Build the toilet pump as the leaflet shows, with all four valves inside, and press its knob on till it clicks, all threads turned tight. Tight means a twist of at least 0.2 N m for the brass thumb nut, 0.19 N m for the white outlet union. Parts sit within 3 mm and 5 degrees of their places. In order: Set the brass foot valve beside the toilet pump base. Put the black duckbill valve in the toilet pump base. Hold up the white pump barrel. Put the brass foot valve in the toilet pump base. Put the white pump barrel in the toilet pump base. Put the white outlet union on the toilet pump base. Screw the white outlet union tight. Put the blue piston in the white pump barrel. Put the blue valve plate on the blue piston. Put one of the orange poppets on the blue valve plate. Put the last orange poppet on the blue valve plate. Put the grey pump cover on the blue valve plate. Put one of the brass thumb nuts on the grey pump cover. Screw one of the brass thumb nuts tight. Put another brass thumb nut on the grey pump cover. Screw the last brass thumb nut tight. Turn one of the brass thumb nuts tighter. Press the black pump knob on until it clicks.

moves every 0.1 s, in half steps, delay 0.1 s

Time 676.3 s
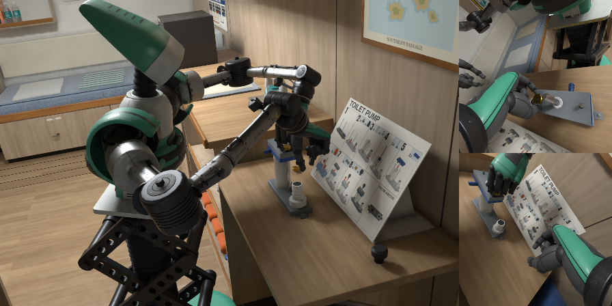C525 R539623498501600500571499570010t515529624i515565625m507543574r490540566l478539559e464600424 L533639557499600501565500576009t511469624i520435625m507455570r490458562l479459556e501598637

Lt499505500i501496500
Li500497499
Lt502503499i498498499
Lt505502500i495499500
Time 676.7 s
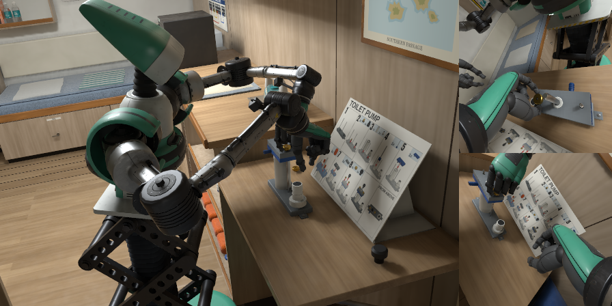C525 R539623498501600500571499570010t515529624i515565625m507543574r490540566l478539559e464600424 L533639557499600501565500576016t511474624i520431625m507455570r490458562l479459556e501598637

Lt506501500i494499500
Lt505499500i496501500
Lt503494499i499505499
Lt501489498i501511499
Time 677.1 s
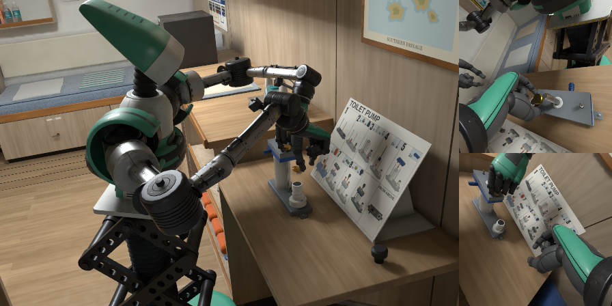C525 R539623498501600500571499570010t515529624i515565625m507543574r490540566l478539559e464600424 L533639557499600501565500576015t517473624i515432625m507455570r490458562l479459556e501598637

Lt500487498i502513498
Lt498490498i502512498
hold
hold
Lt498490497
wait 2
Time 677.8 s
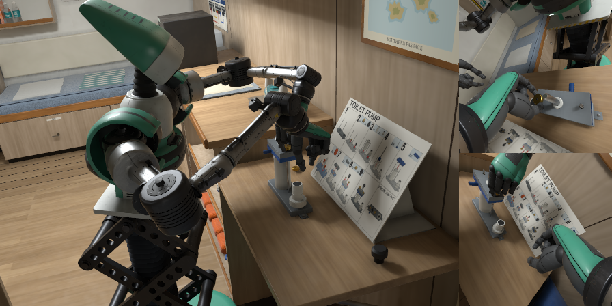C525 R539623498501600500571499570010t515529624i515565625m507543574r490540566l478539559e464600424 L533638557499600501565500576010t516469624i515435625m507455570r490458562l479459556e501598637

Li502511497
hold
hold
Lt501492498i501509497
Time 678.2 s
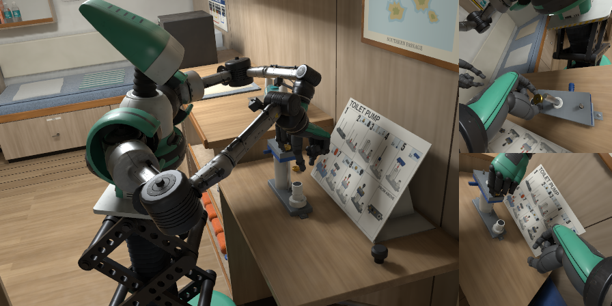C525 R539623498501600500571499570010t515529624i515565625m507543574r490540566l478539559e464600424 L533638557499600500565500576010t515469624i516435625m507455570r490458562l479459556e501598637

Lt500499500i500502499
Lt500504500i500496500
Lt499505500
Lt500504500
hold
